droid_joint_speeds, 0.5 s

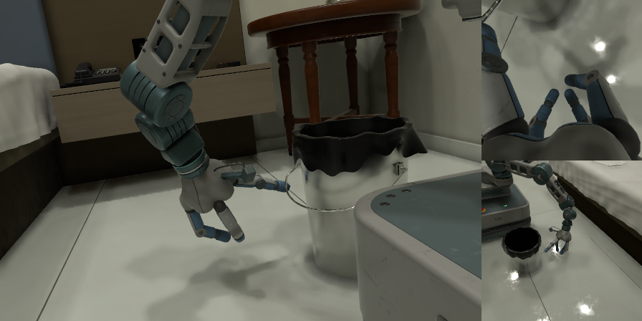R joints 72 -25 88 54 35 35 -73, 301 -596 84, -37 -29 -89, 92 4 -39, 127, tips 0 -125 137, 21 0 158, 0 21 158, -21 0 158. Torso joints 25. Camera 399 126 384, -17 -96 -23, -97 20 -12

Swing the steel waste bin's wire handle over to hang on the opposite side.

[0.09, -0.13, -0.46, 0.41, 0.03, 0.06, -0.01, 0.21, 0.000, 0.000, 0.000, 0.000, 0.000, 0.000, 0.000, 0.000, 0.000, 0.000, 0.000, 0.000, 0.000]
